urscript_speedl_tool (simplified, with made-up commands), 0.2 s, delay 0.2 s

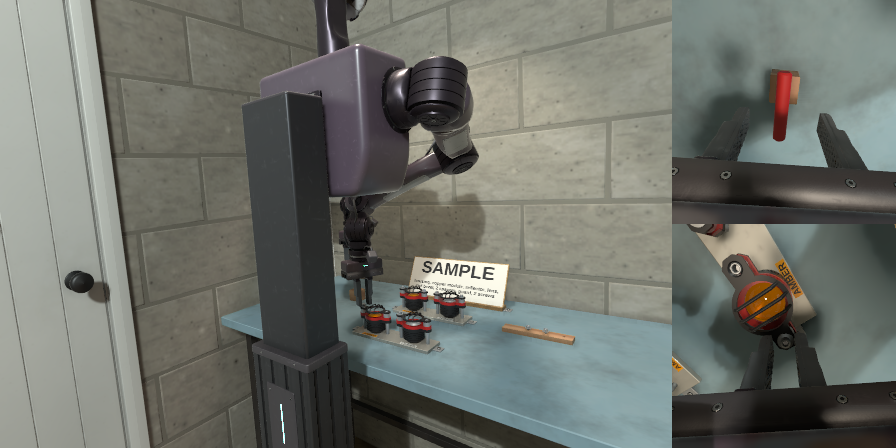R 56 348 1073, 0 100 0, -93 0 -36, 20. L 49 300 1370, 0 100 0, -66 0 -75, 65. Base. Camera 439, -1 11 99, 100 7 0

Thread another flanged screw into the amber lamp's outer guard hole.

right: speedl(in_tool([0.000, 0.001, -0.002, 0.00, 0.01, -2.06]), a=5)
right: rq_move(209)
left: speedl(in_tool([0.000, 0.000, 0.000, 0.00, 0.00, 0.00]), a=5)
left: rq_move(105)
set_base([0.000, 0.000, 0.00])
